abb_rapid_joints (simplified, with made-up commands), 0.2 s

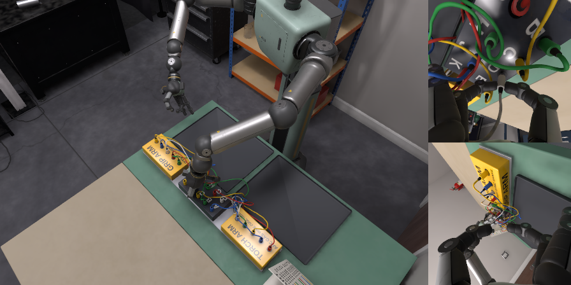R joints 85 49 -110 104 -9 4 -68, 613 -37 144, 38 78 -50, -69 -12 -71, 23, tips 0 -21 129, 23 102 129, 0 19 131, -23 101 130. L joints 92 34 -112 54 -61 20 -12, 707 318 74, 16 -19 -97, 61 79 -6, 8, tips 0 16 129, 23 -99 132, 0 -10 131, -23 -104 128. Torso joints 807. Base. Camera 914 938 1271, -27 -52 -81, -88 47 -1
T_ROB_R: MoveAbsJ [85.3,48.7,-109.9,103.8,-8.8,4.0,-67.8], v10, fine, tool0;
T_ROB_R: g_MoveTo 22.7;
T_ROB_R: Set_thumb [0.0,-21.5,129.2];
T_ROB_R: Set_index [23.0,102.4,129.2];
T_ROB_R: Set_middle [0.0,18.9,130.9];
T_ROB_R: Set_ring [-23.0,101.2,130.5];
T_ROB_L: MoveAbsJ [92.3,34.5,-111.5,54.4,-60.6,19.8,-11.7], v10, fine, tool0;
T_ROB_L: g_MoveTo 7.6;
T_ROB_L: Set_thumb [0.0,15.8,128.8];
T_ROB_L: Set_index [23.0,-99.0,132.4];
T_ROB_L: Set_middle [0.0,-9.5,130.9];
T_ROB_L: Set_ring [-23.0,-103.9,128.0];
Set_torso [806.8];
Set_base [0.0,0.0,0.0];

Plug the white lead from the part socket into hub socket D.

T_ROB_R: MoveAbsJ [85.3,48.5,-109.9,103.6,-8.8,4.1,-67.7], v10, fine, tool0;
T_ROB_R: Set_thumb [0.0,-21.7,128.7];
T_ROB_R: Set_index [23.0,102.7,129.3];
T_ROB_R: Set_middle [0.0,18.8,131.0];
T_ROB_R: Set_ring [-23.0,103.0,128.7];
T_ROB_L: MoveAbsJ [91.2,34.1,-111.6,53.7,-59.8,19.8,-11.8], v40, fine, tool0;
T_ROB_L: g_MoveTo 0.0;
T_ROB_L: Set_thumb [0.0,-2.7,116.5];
T_ROB_L: Set_index [23.0,-103.2,128.0];
T_ROB_L: Set_middle [0.0,19.0,107.9];
T_ROB_L: Set_ring [-23.0,-103.4,128.2];
